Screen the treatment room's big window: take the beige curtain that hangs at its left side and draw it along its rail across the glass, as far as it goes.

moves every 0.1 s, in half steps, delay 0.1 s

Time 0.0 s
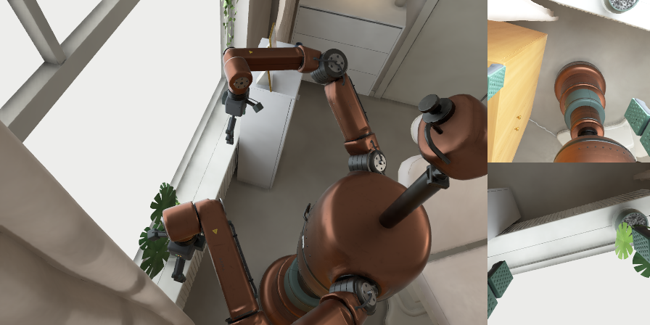C558 R505740435500600500471500404138e584691467 L473741316500600500529500596138e525691245

hold
R498496489497504499500 L514504496
R491492472493510497500 L534514490
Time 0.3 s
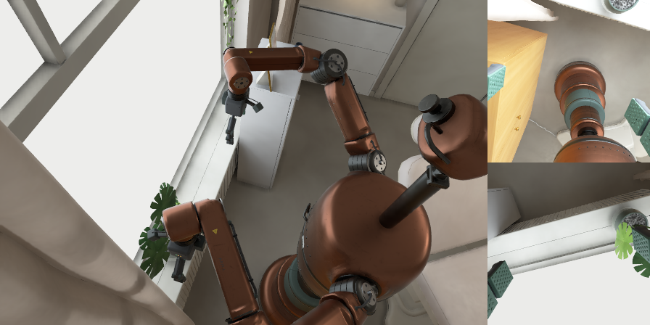C558 R505740435500600500471500404138e584691467 L473741316500600500529500596138e525691245

R485486448486520497500 L563526480
R479480423482528495500 L587536472
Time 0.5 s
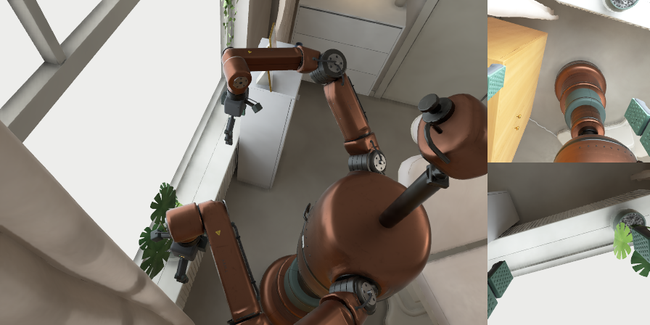C558 R504739432501600496467497406138e582691466 L477743315500600500529500596138e527692242

R473474408478536495500 L607542466
R469470398475538495500e460494464 L619548463e555514426
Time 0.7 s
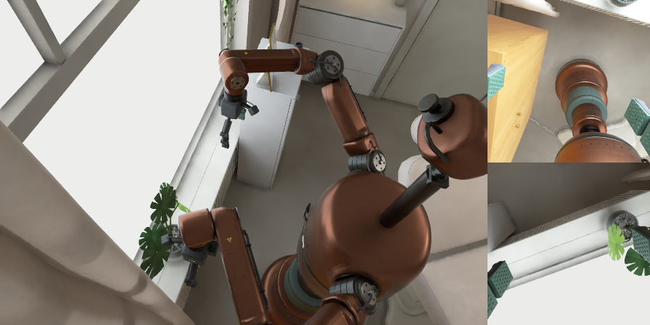C558 R502737424502600490457492410138e579691463 L486747312499600500529500596138e530693236

R467470395473540496500e464492464 L626550463
R467470395473540496500 L626552463
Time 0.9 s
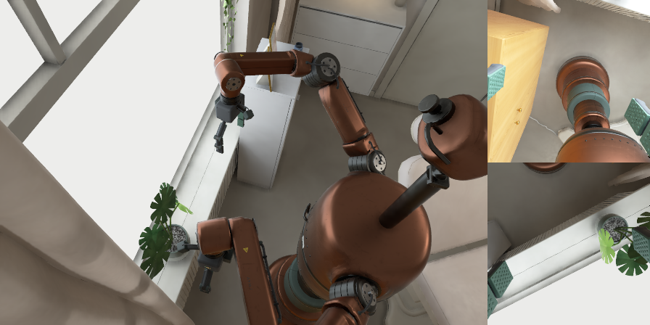C558 R499734415502598483447487416138e575690460 L496751309499600500529500596138e535695229

R469468394472540494500 L620548465
R467468395472540494500 L610546467
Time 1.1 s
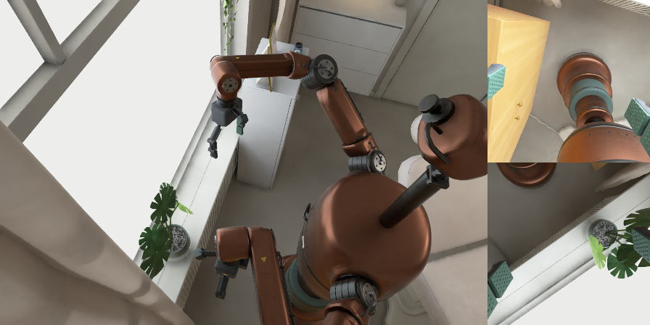C558 R496732406501597475437481425138e572690457 L507755306499600500529500596138e540697223

R466470393472540494500 L590536473
R464470394472542494500e477496472 L571528480
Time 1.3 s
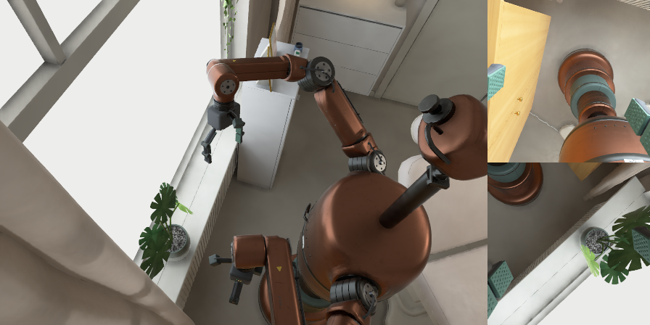C558 R493729397500595468428477434138e569690455 L515759303499600500529500596138e544699219

R467470395472542494500e480494473 L545516488
R466468396473540496500e485492474 L524510494
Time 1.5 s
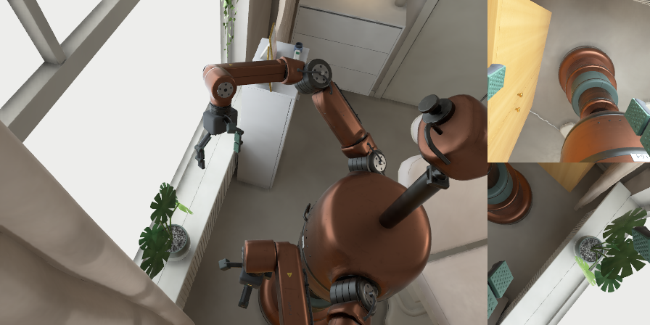C558 R490726388497592461420474446138e568690452 L520761302499600500529500596138e546700217

R467470395473540496500e484496475
R464470394473540496500e485496477
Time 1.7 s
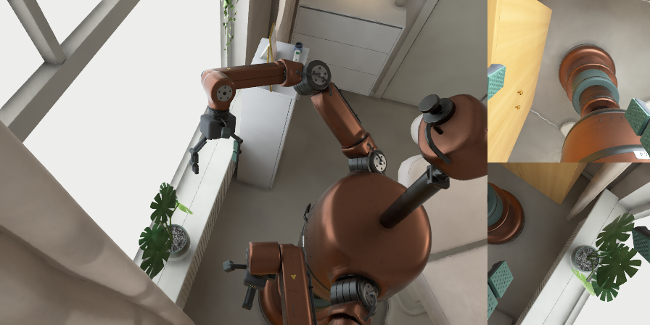C558 R487724379493589455414472457138e566689449 L521761302500600500529500596138e547700216

R466470396472540494500e486494475
R467468395471540495500
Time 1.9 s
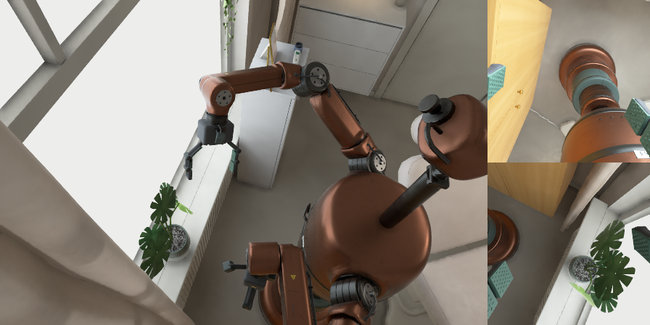C558 R484722370489585449409471470138e564689447 L521761302500600500529500596138e547700216

R467468395471540495500
R467468395472542497500
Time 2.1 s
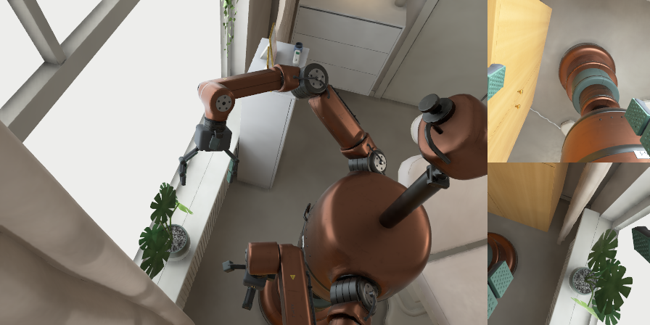C558 R481719361484581444406471484138e563688444 L521761302500600500529500596138e547700216

R466468396473542496500
R466468396473542496500e494482461
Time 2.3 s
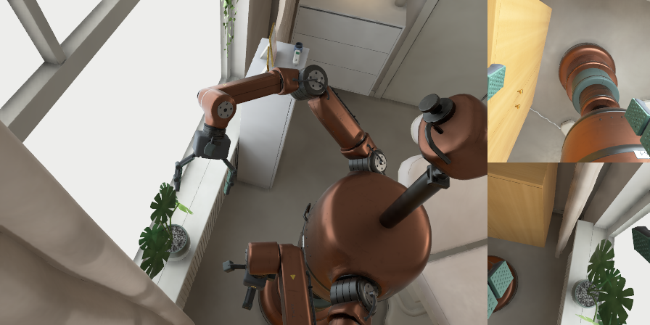C558 R478716353478577440404471498138e562687442 L521761302500600500529500596138e547700216

R467468395472540494500e493480457
R466468396472540494500e496478453
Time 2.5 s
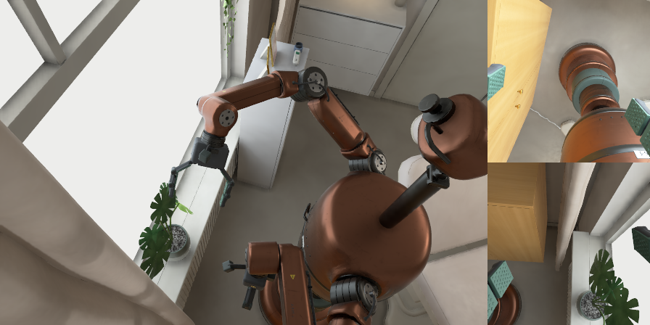C558 R475714344472573437404474512138e561685438 L521761302500600500529500596138e546700216

R466468396473540496500
R466468396473542496500
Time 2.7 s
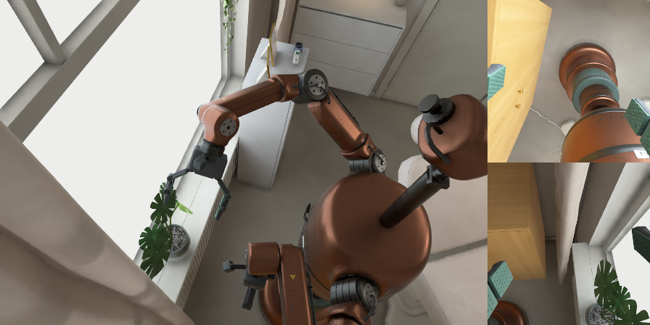C558 R472711335466568435406477525138e560683433 L521761302500600500529500596138e546700216

R466470396473542496500
R466468396472542497500
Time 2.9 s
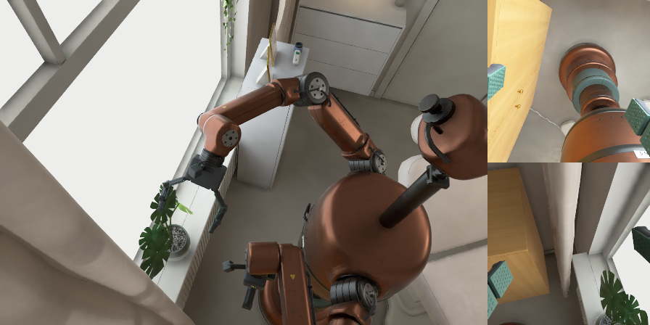C558 R469708326459564435409481538138e560681427 L521761302500600500529500596138e546700216

R467468398472540497500
R465468399473540496500
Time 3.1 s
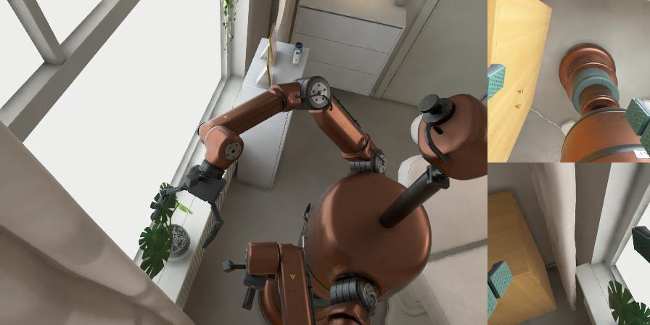C558 R466706317453559435414486550138e560679421 L521761302500600500529500596138e546700216

R468470404475538495500e514466400
R470472410476536496500e517468398
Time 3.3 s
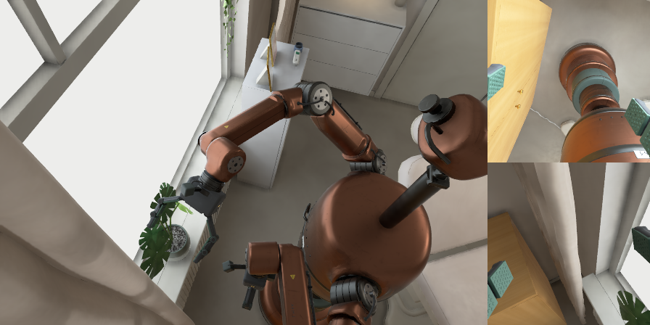C558 R463703308447556436420492560138e560677413 L521761302500600500529500596138e546700216

R476476427482530498500e519474411
R481480445486524500500e515484431
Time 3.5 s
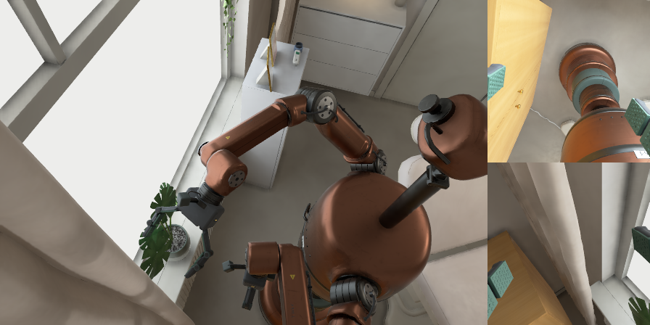C558 R461701301441553438427497568138e562674404 L521761302500600500529500596138e546700216

R488488467491516501500e509490456
R493494486
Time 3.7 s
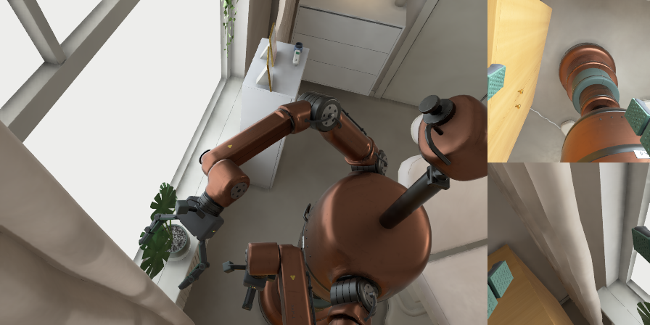C558 R460700297438551440431500572138e562674399 L521761301500600500529500596138e546700216

hold
hold
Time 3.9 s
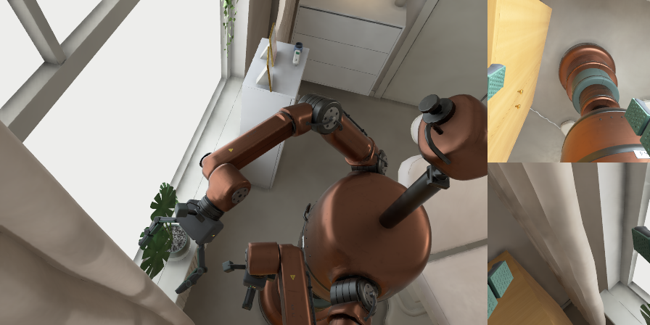C558 R459700296437550441432500573138e563673398 L521761302500600500529500596138e546700216

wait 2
R497502499
R479512485
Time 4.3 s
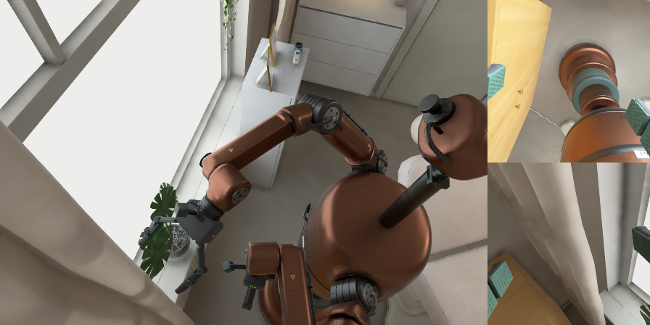C558 R459700297437550441431500573138e563673399 L521761302500600500529500596138e547700216

R460526469
R444536455
